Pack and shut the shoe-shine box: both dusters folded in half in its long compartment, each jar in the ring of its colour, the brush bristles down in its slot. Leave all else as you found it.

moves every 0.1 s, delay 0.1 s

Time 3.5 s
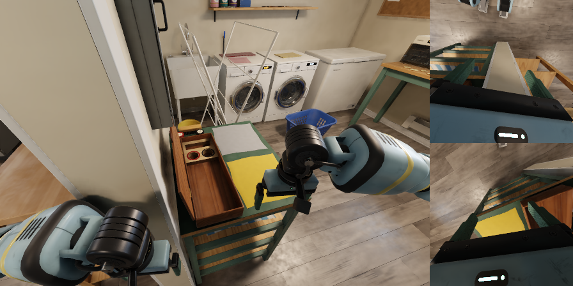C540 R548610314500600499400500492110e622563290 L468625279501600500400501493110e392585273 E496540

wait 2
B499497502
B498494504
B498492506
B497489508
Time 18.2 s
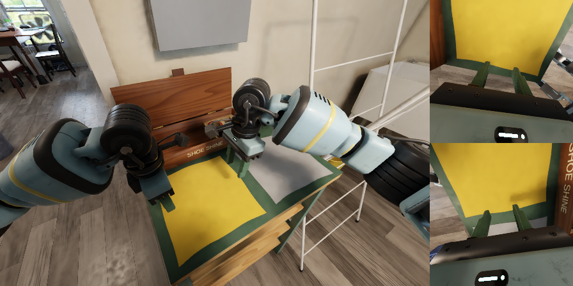C540 R518594333491599496451500587048e590557300 L475594309509599505549500413049e403567280 E496540

L500501500
R499504500 L500504500
R498516500 L501515501e494497498
R498527501 L501526501e494499497
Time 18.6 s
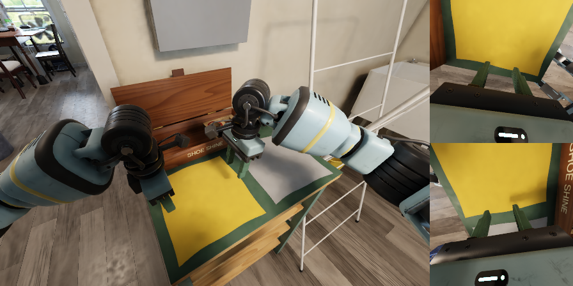C540 R518595333491599495451500587048e589559299 L476595309509599505549500413049e402566279 E496540

R499529501499500500500 L500527502
R499525500 L500524501
R499521500 L500521500
R499516500 L500516500
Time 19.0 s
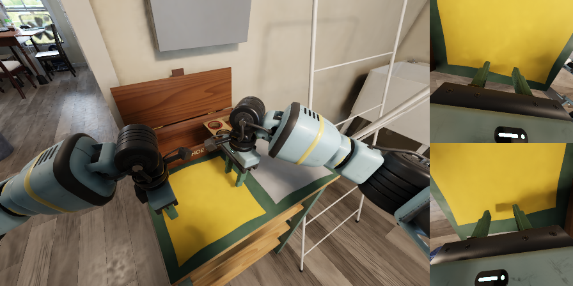C540 R518606333491599494451501587048e589563298 L476605309509599505549500413049e401569278 E496540

R500508500 L500508500
L500504500
hold
hold
R501503500500500500490 L499504500500500501490
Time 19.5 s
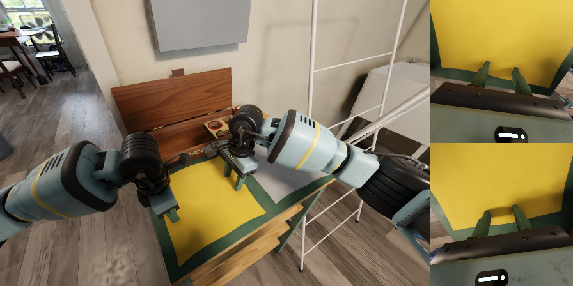C540 R517610333491599495451500587048e589565298 L476609310509599505549500413049e401571277 E496540

R501503501500500500490 L499503500500500501490
R501503501500500500490 L499503500500500500490
R500503502500500500490 L499504501500500500490
R500503502500500500490 L499503501500500500490
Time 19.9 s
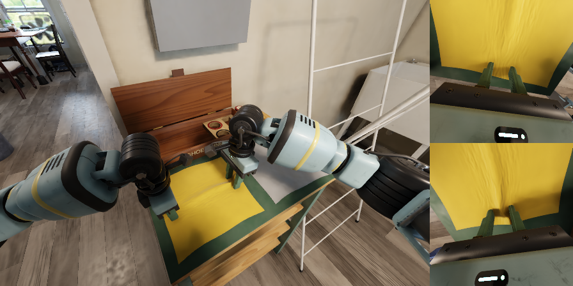C540 R518610333491599494451501587032e589565298 L476609309509599505549500413033e401571277 E496540

R500503501500500500490 L499503501500500500490
R500503501500500500490 L499503501500500500490
R500503501500500500490 L499503500500500501490
R501503501500500500493 L499503500500500501492
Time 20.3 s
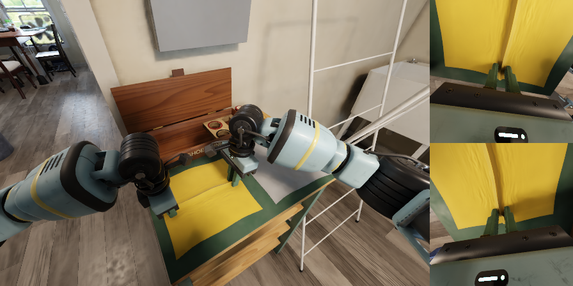C540 R518610333491599494451501587014e589565298 L476609310510599505549500413015e401571277 E496540

R501503501500500500494 L499503500500500500494
hold
R501503500500500500500
R501501500 L499501501
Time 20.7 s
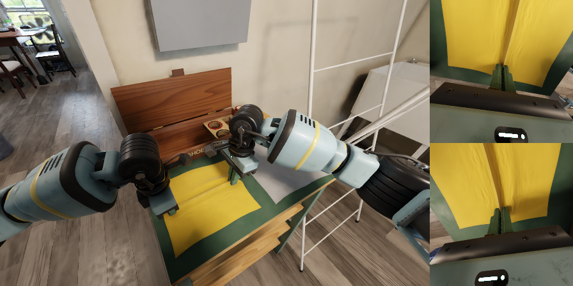C540 R517610333491599494451500587004e589565298 L476609309510599505549500413004e401571277 E496540

R501488500 L499489501
R501475500 L500476500499500501495
R500469500 L501470500e501478508
R500473500 L501473500500500500500e498474507
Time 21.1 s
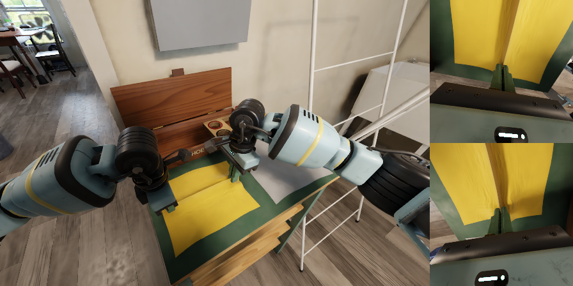C540 R518604333491599494451500587003e589562298 L476604309509599505549500413002e401568278 E496540

R500484500 L500484500e498482504
Le499495501
hold
hold
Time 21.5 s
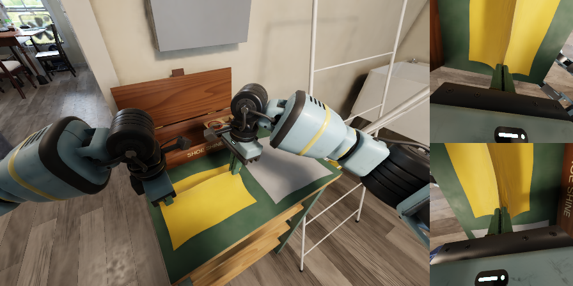C540 R518597333491599494451500587003e589559299 L476596309509599505549500413002e401561280 E496540

hold
R499484501501500500500 L499484501e499489502
R498468503502500500500e499473504 L498467504501500500500e499472505
R495458509504500500500e495465505 L495458510504500501500e497464504
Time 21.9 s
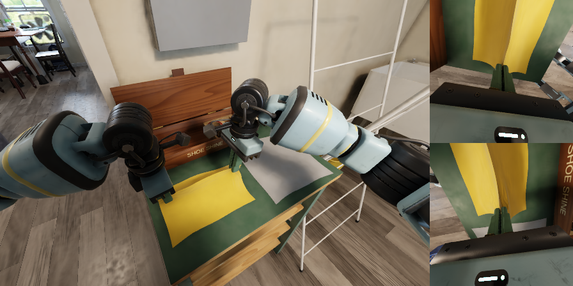C540 R517592333491599495451499587003e589558300 L476591310509599505549500413002e401559280 E496540

R492455517507501500500 L492456516507500501500e495459501
R486456527511501500500 L486456526511500501500e492463497
R481459536515501500500 L481458536515500501500
R477465543518501501500 L477465542517501502500
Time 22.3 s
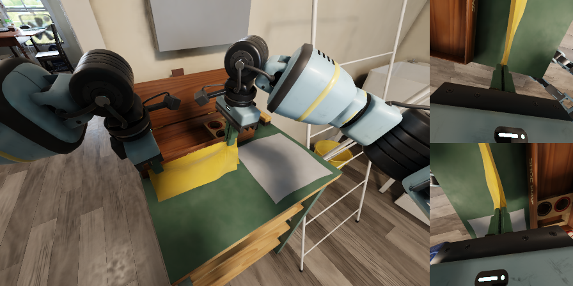C540 R511571345491599512452485587003e581540303 L470570321508597521548515414002e398540281 E496540

R475472547519501502500 L474472546518501504500
R474482548519501503500 L473482548518501505500
R474491549519502505500 L474491548518501506500
R474500550518502506500 L473500548518501507500
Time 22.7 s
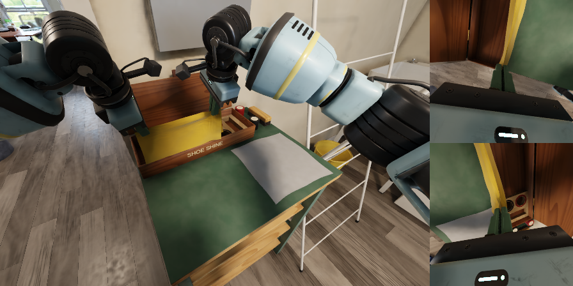C540 R500562366486591539455460580003e569534303 L458561342502589546545540420002e395537278 E496540

R473505550518501506500 L472505549517501507500
R473508550518501506500 L472508549517501507500
R475509547516502507500 L473509546516501507500
R479507538513501506500 L478507537513501506500e497506498
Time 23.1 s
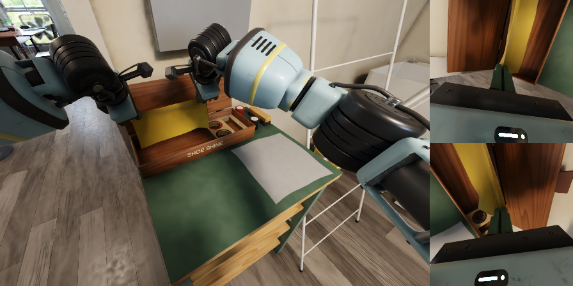C540 R489564385480579558461440569003e558536302 L448563361495577564539561431002e393540277 E496540

R485505528510501504500 L484506526510501505500
R493504516506501502500 L492503514
R498503506503500501500 L498502505502500501500
hold
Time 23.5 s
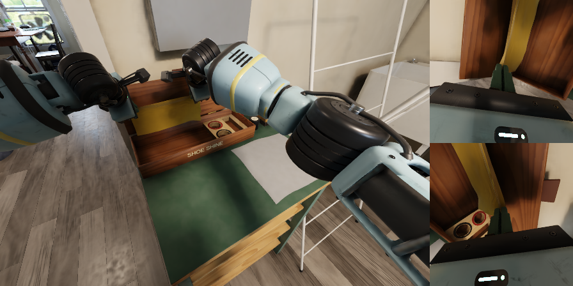C540 R483565395477571567465430562003e547538300 L442565371492568573535571438002e393542277 E496540

R501501501
hold
L499501500
hold
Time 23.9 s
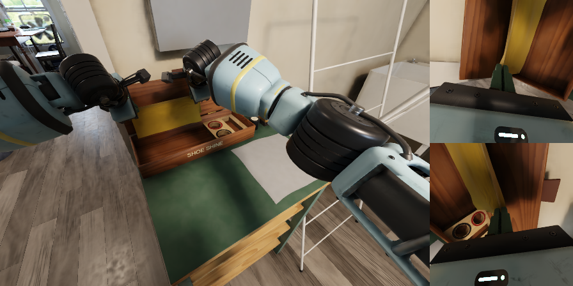C540 R483566395477570567465429561003e547538301 L442565371492568573535571438002e393542277 E496540

hold
hold
hold
hold
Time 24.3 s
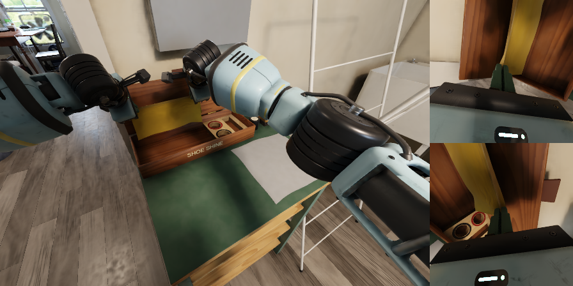C540 R483566395476570567465429561003e547538301 L442565371492568573535571438002e393542277 E496540

hold
R500513501 L500512500
R500526501 L499524500
R500534501499500499500 L499532500499500500500
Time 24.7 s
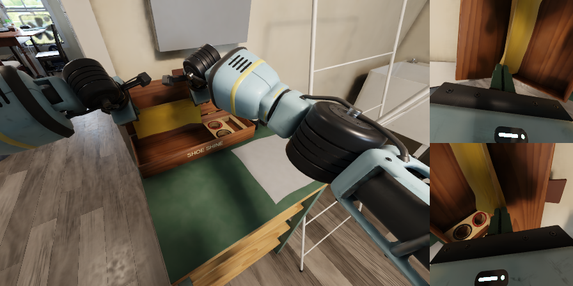C540 R483570395477570567465430562003e547539301 L442569371492568573535571438002e393543277 E496540

R501534499498500498500 L501532498498500499500
R505531493495501497500 L504530493495500497500
R507526488492501495500 L506526487492500495500
R509523486490500494500 L508523484490500494500
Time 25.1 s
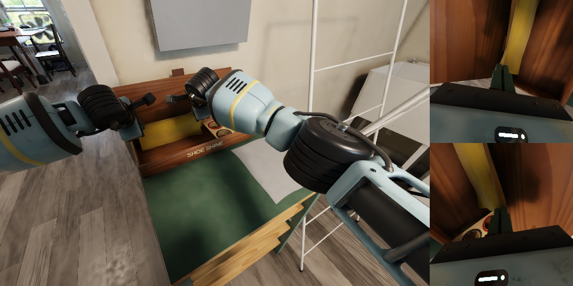C540 R485583393479575563463434566003e548546301 L444582369494572569537566434002e392549276 E496540

R509522484489500494500 L509523483489500494500
R510522484489500493500 L510523483489500494500
R510522484489500493500 L510523483489500493500
R510522484489500494500 L510523482488499493500
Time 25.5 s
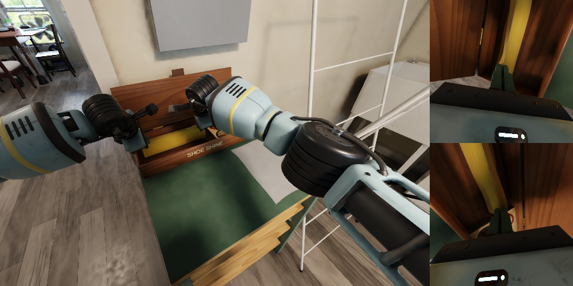C540 R488593386487586550457450575003e547548301 L448592361502582557543551425002e392553276 E496540

R509521484489500494500 L509522483488499494500
R508519486490500494500 L508520485490500495500e501504500
R507515489492500495512 L506516488492500496513
R504509494495500497500 L504510493495500497500
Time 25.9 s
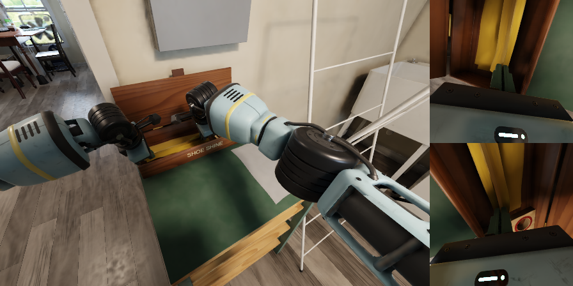C540 R492602379494593536453466581003e545550300 L451602355509590543547534419004e393556276 E496540

R501504497 L503504497
R500501499 L501501499
hold
hold
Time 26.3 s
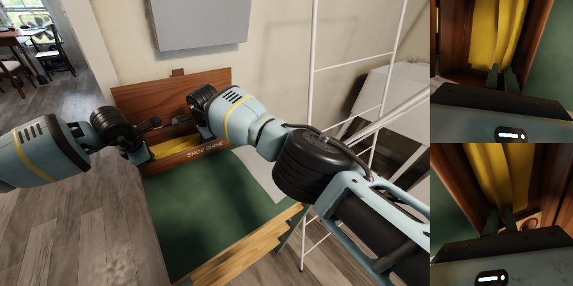C540 R493604378496594533452469582015e543551299 L452604353511591540548531418015e393557276 E496540

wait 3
R501484497 L501484498
R504469495 L504469495
R512461492500501499500 L512461493499500499500
R522463490499501497533 L522463491499500498533
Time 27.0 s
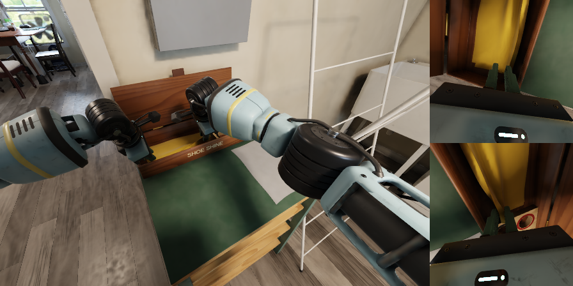C540 R495595377496594533452469582015e550546301 L454595352511591540548531418015e393552277 E496540

R538475489498501496500 L538475490498501497500
R552490487497501494500 L551489489497501495500
R558499487497502493500 L557497489496502495500
R559500488497502493500 L558500490497502495500
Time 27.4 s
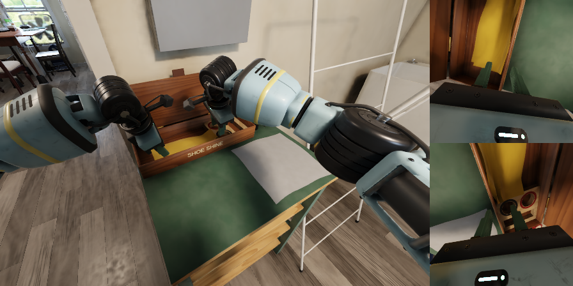C540 R510586372503595532452474584046e565543303 L469586348515591537548526416048e399550281 E496540

R559502489497502492500e544504496 L557501492497501494500e534500516
R559504491497502492500 L557503494496501494500
R559506495496502492500 L558505497496502494500
R560507498496502492500 L558508500497502493500
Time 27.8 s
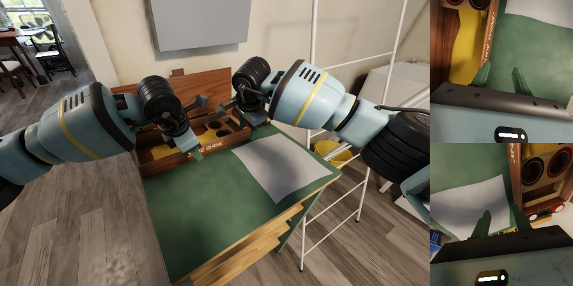C540 R535587368514595528452482586048e585545302 L494586344524592532548517414048e415550289 E496540

R559509500497502492500 L557509503497501493500
R559511502497502491500 L557510505497501493500
R558512503497502491500 L557511506497502493500
R555511504498502492500 L553511507497502494500
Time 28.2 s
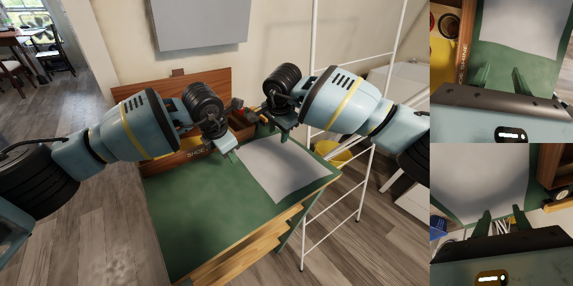C540 R562591368527594523453492588048e599545298 L520590345534590526547508412048e435554293 E496540

R543508503498501494500 L541508506498501495500
R529505502499501495500 L528505504499501496500
R514503501 L514503502
R505501500 L505501501500500499500
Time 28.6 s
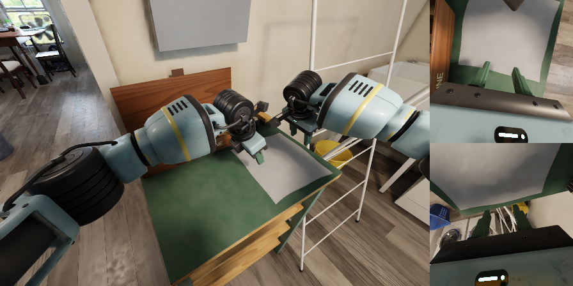C540 R582594369537591519454500589048e606546295 L539594347541589521545500411048e453555292 E496540

hold
hold
hold
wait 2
R500513500499501501500 L500513499499500502500
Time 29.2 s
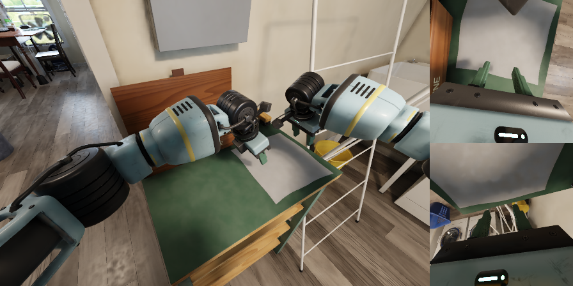C540 R582595369537591520454500589048e606546294 L540594347542588521546500411048e453555292 E496540

R500526499498501503500 L501526498498501504500
R500528499498500503500 L502528498498501503500
R500522499499500502500 L501522499499500502500
R499519499 L500518499
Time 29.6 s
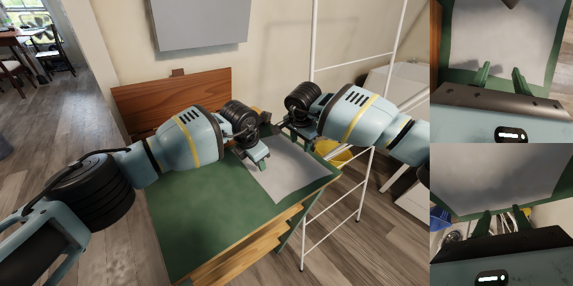C540 R582604369534592517455500589048e606551294 L540603346538590519545500411048e456559291 E496540

R500515500 L500515500
R500508501 L500509500
R500502500
hold
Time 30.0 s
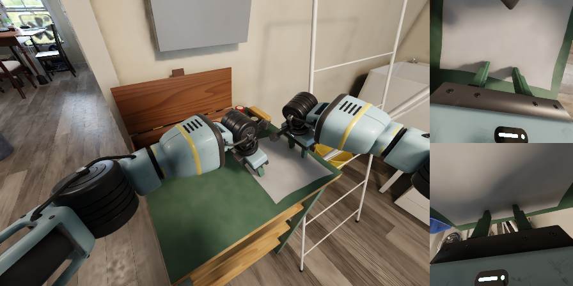C540 R582609369534593517455500589048e606553294 L540608347538591519545500411048e457561291 E496540

hold
R501502501499500500490 L500503500500500500490
R501503501499500500490 L499502499500500500490
R501503501500500501490 L499502500499500501490
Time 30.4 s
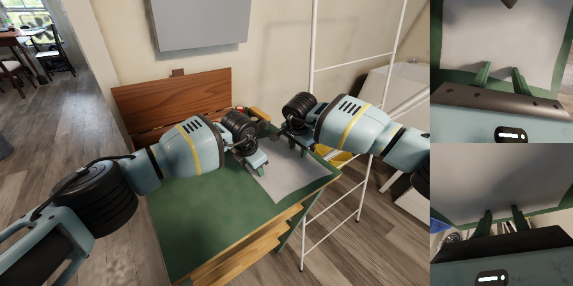C540 R582609369534593516455501589038e605553295 L540608346538590519545500411040e457561291 E496540

R501503500500500500490 L499502501499500501490
R501503500500500500490 L499502501500500500490
R500502501500500500490 L500502500500500500490
R501503500500500500490 L500502500500500500490
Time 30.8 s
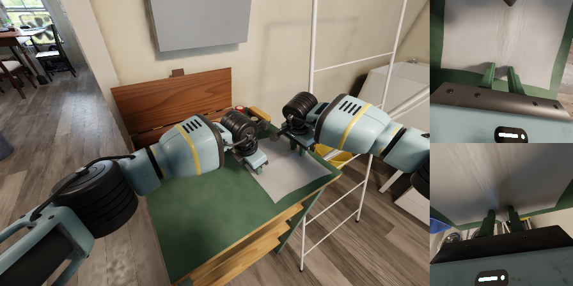C540 R583609369534593517455500589025e605553295 L540608346538591519545500411020e457561291 E496540

R501503500500500500490 L500502501500500500490
R501502500500500500490 L499502501500500501491
R500503501500500500492 L500502500500500501495
R500503501500500500495
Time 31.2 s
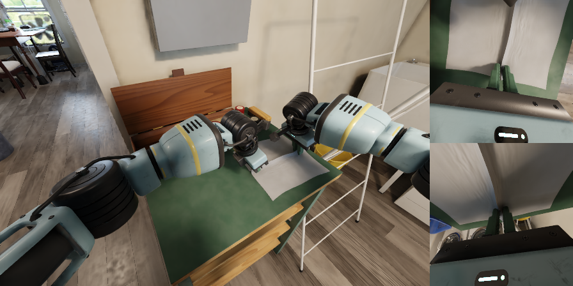C540 R583609369534593517455500589006e606553294 L540608346538591519545500411003e457561291 E496540

hold
hold
R500489501 L500489501
R500475501 L500476501
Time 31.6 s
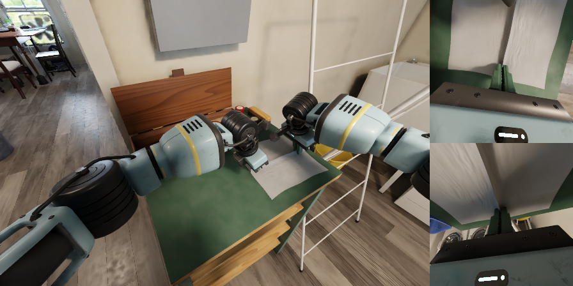C540 R583609369534593516455501589003e605553294 L540608346537591519545500411003e457561291 E496540

R500469500 L501471500
R499474498 L500476499
R499485500 L501485500
hold
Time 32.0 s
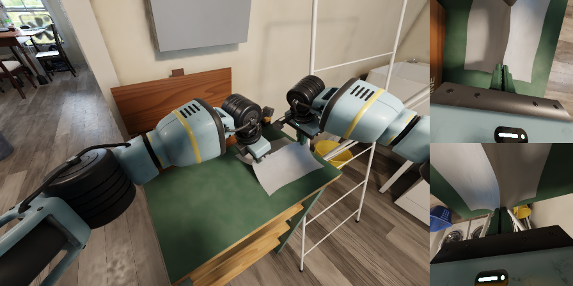C540 R582597369534593517455500589003e606548294 L540597346537591519545500411003e457555292 E496540

hold
hold
R499485500 L498485500
R496470500 L496470500
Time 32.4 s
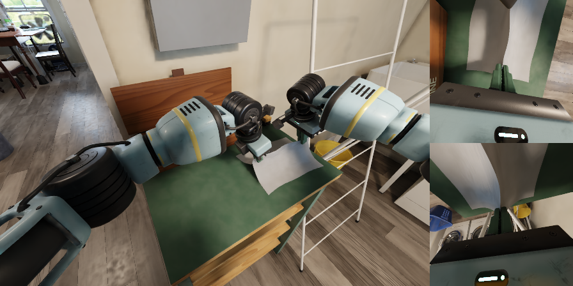C540 R582595369534593517455500589003e606546294 L540594346537591519545500411003e457553292 E496540

R487461499501500501500 L488462499501500501500
R478462499503500502500 L478462498503500502500
R465466500505499504500 L465465499505499503500
R454472500506499505500 L455472498505499504500
